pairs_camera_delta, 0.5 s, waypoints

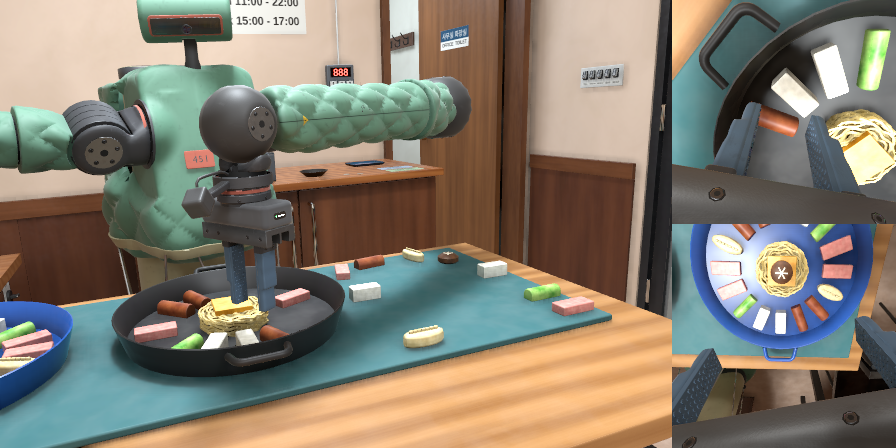R -519 -86 603, 5 98 22, -81 16 -56, 110. L -103 89 650, 4 98 21, -79 -10 61, 38. Base. Camera 313, -5 -98 -22

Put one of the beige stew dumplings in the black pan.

R: position x=-1 y=+1 z=+0 | L: position x=+197 y=+0 z=+16 rotation rx=+1.4 ry=+27.8 rz=+6.0
